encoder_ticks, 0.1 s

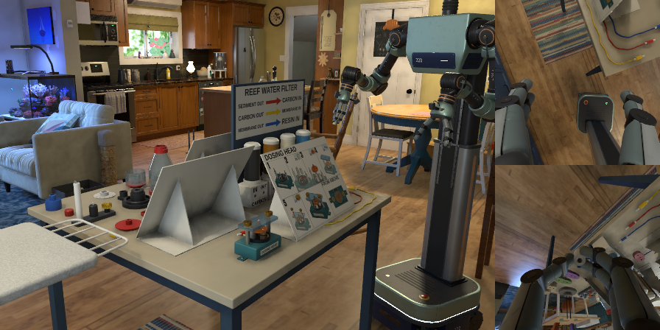R joints -18 39 133 30 -88 -43, 384 -316 1065, 34 -1 -94, 35 93 12, 7, tips 0 -12 145, 12 11 146, -12 12 146. L joints -18 2 137 2 -99 92, 368 244 1060, 35 0 -94, 0 -100 0, 126, tips 0 75 145, 12 -74 147, -12 -74 147. Torso joints 916. Base. Camera 1790 1388 1386, -46 -85 -25, -88 47 1
1843,2492,3563,2384,1042,1563,7,0,-12,145,12,11,146,-12,12,146,1844,2072,3612,2067,917,3091,126,0,75,145,12,-74,147,-12,-74,147,916,0,0,2048

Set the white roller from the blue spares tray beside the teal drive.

1843,2498,3559,2390,1046,1565,0,0,-3,142,12,5,144,-12,5,145,1846,2061,3611,2058,916,3083,126,0,75,145,12,-74,147,-12,-74,147,916,-9,15,2040
